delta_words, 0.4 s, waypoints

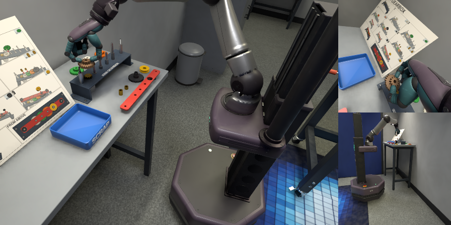R -222 392 620, 5 98 -17, -96 0 -28, 13, tips 17 27 107, 17 65 108, 6 45 66, -10 42 59, -21 41 53. Base. Camera 1357, 7 68 73, 99 -10 0

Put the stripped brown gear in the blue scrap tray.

R right 7 down 8 near 111 cw 9 close 4t500501499i501496498m500500500r500500500l500499500 B500500500
